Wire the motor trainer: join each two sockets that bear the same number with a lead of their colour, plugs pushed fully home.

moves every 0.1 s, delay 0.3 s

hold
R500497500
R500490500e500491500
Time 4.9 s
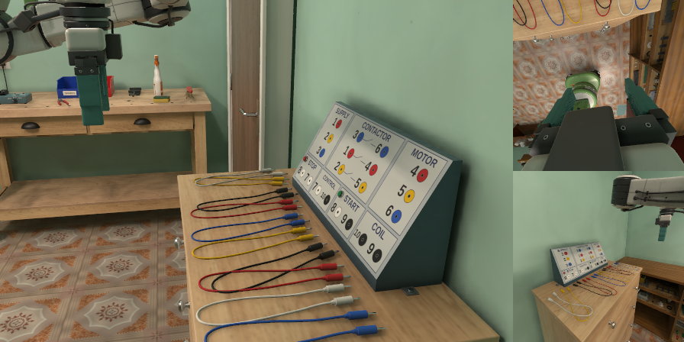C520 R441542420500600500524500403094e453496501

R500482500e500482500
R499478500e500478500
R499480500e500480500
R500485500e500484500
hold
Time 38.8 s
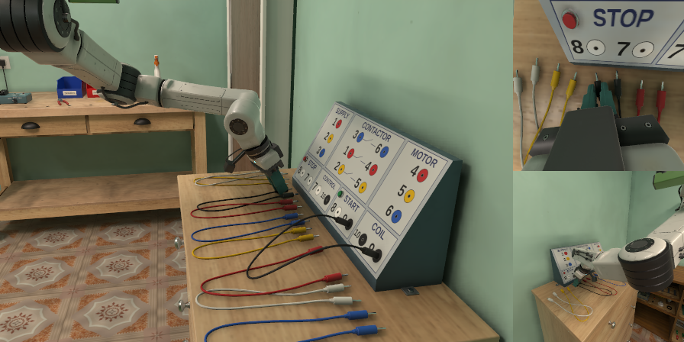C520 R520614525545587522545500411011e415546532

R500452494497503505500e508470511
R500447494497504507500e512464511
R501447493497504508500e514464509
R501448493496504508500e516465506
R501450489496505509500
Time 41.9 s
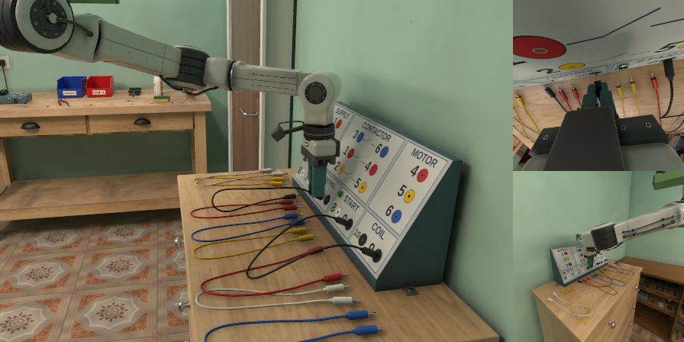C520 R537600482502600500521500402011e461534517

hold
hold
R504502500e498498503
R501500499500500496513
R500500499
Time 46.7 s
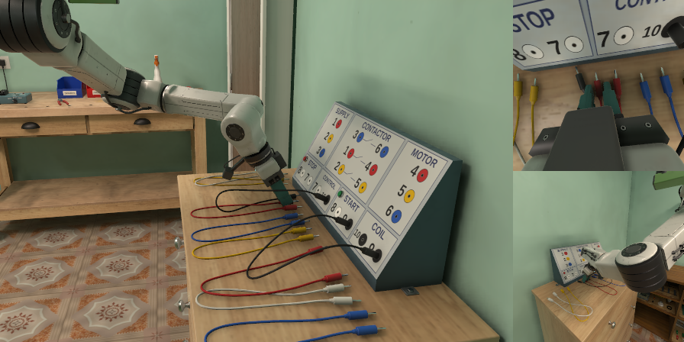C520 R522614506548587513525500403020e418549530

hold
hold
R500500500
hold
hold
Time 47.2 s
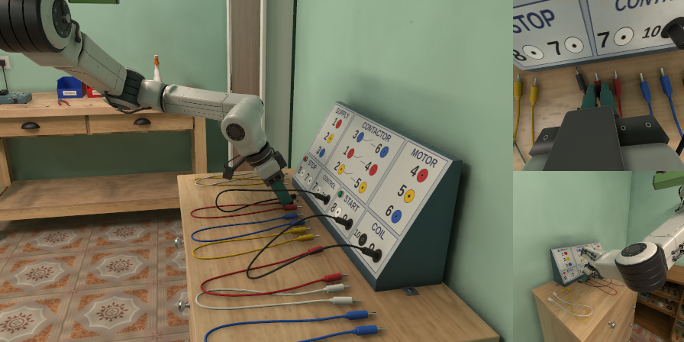C520 R522614506548587513525500403011e418549530

R499491500500499500500
R498482502500498500500
R492478508500492500500
R485482515500486500500e489494505
R480489519500483500500
R479496520500482500500
R479499520500481500500
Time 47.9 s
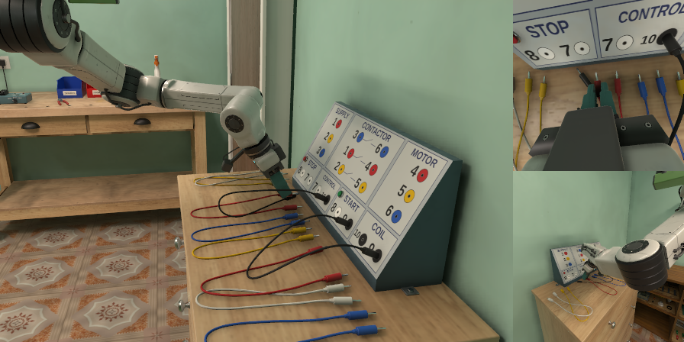C520 R520608507548587515531500405011e417547531

R478500520500481500500
R476502521500481501500
R476506521500482501500e485505497
R483514515500488500500e489507496
R491520508500494500500e493509495
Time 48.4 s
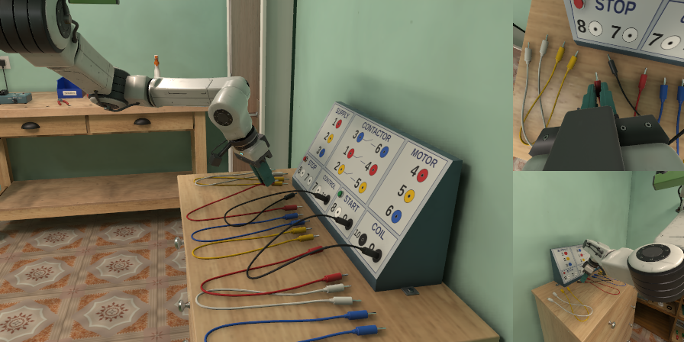C520 R508606519539587531563499422011e406550530

R497518503
R499511501500499500510
R499505500500500500509
hold
hold
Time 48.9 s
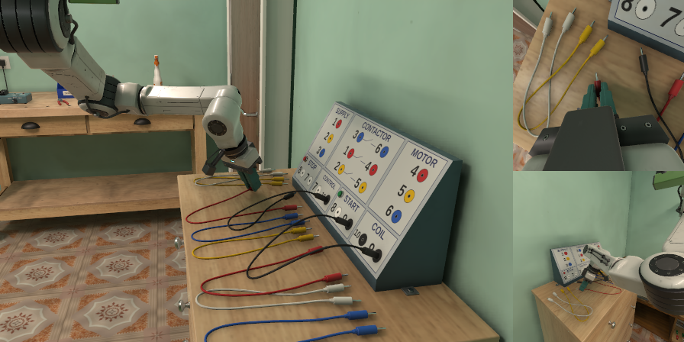C520 R501613525533587537575500433011e403553528

hold
hold
hold
hold
R496489495
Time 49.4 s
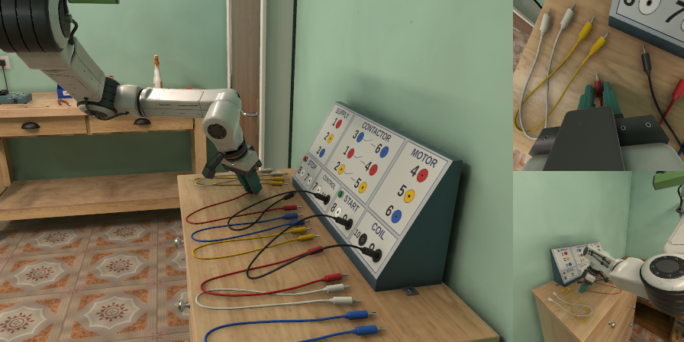C520 R501614525533587537575500434020e403553528

R492477490
R493465483500504500500
R498457476500510500500e503479511
R508454471500514500500e514475513
R518458471500516500500e523477510
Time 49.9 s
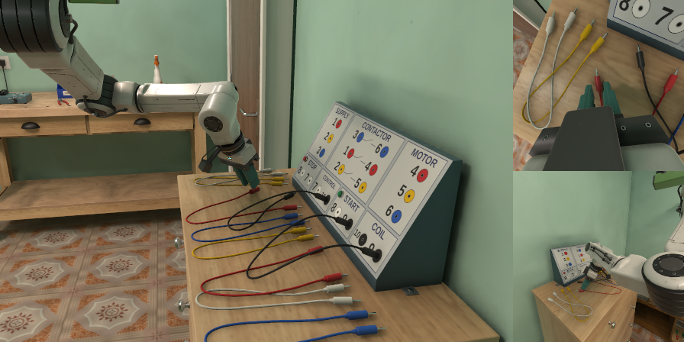C520 R499605520534587536573499432020e401551530

R527471477500514500500
R530485485500509500500
R523498494500505500500
R514505501
R507506503
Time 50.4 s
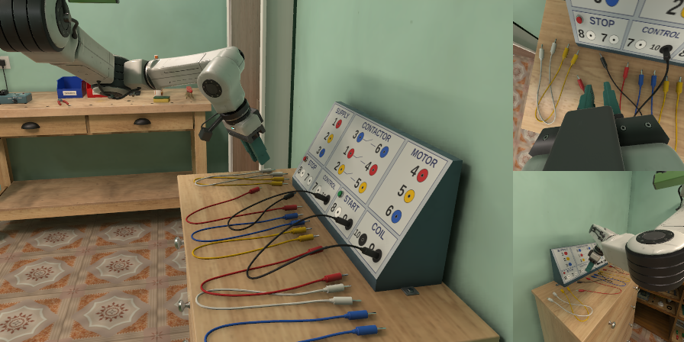C520 R509587508542587527555500416020e413541534

R504504502
hold
hold
hold
R504510499500497500500
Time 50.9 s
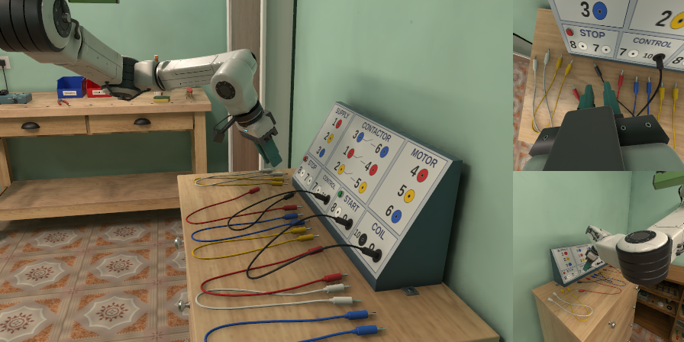C520 R514589509542587527553500415020e416542533

R510520499500493500500
R514528501500489500500e519515490
R514532506501486500500e520516488
R514536511501485500500e517519486
R513535514500486500500e514518486
R510527512500492500500e509512491
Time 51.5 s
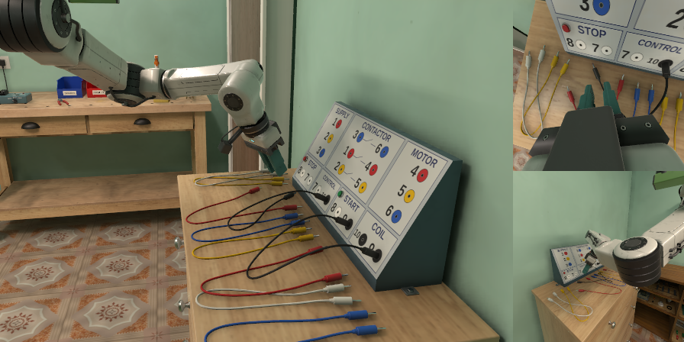C520 R517597509539587530561500421020e421546531

R506518508e504506495
R503510504
R502506502
hold
hold
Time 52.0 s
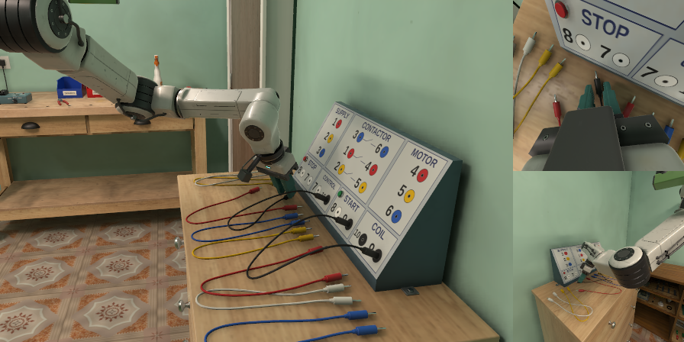C520 R523613515533587538575500434020e428554525

R500499500500500500480
hold
hold
hold
hold
hold
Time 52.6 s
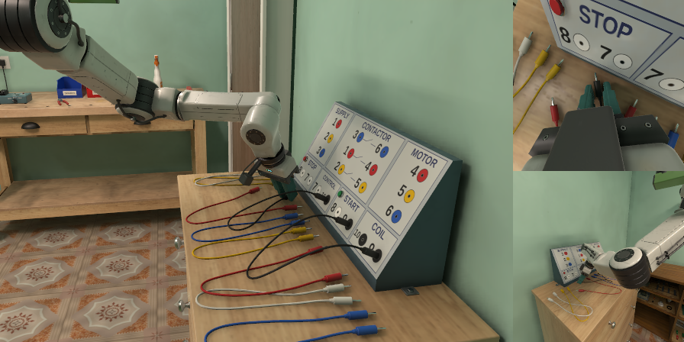C520 R524614515533587537575500433020e428554524

hold
hold
R501489496
R502476490499502501500
R503463482497505503500
R505456476496507504500e517478507
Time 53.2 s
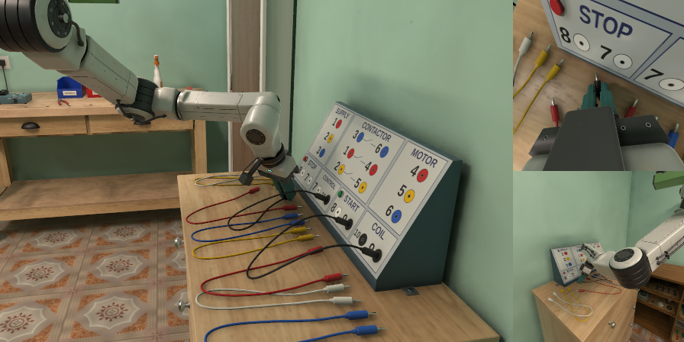C520 R524614515533587537575500433012e428554524

R507457467495509505500e524477504
R509464459494511506500e529481498
R510475451494512507500e533487491
R511484447495512508500e537491486
R512492445495512508500e538495481
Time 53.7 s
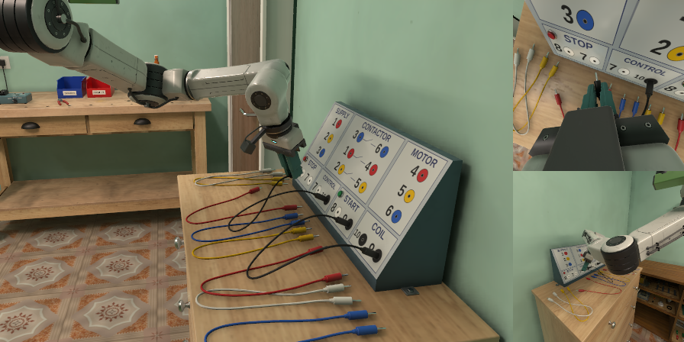C520 R527594502531591528566500425012e435546527

R512497444495512508500e538497477
R511498444495513508500e537497474
R511498444495513509500e537496472
R511498445496512508500e537495468
R511499445497511508500e536495465
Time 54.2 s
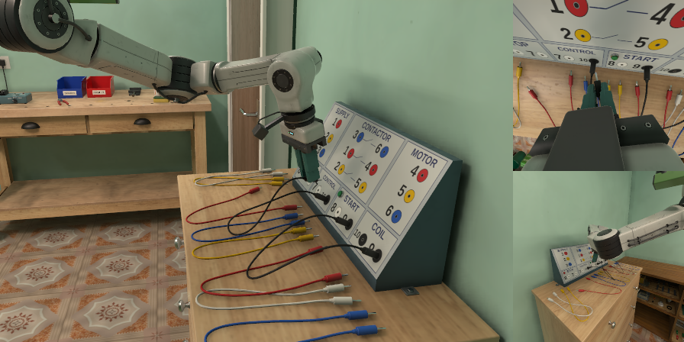C520 R533588473522597512547501412012e455541519

R511499445498510507500e534495462
R510502447498509506500e530497461
R508515459498507505500e520503468
R507527474499504503500
R507525488499502501500
